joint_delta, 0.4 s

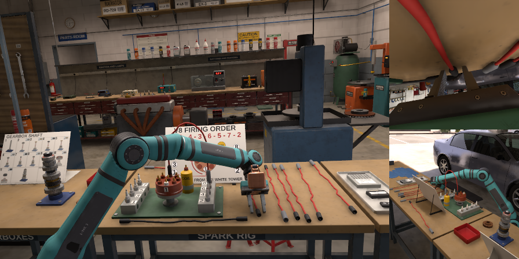R joints 40 34 77 -41 96 125, 593 -644 7, -70 -26 -66, 35 -94 0, 38. Base. Camera -482 -851 598, 90 38 -22, 37 -92 -7

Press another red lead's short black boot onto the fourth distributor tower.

R500499501501497502462 B500500500
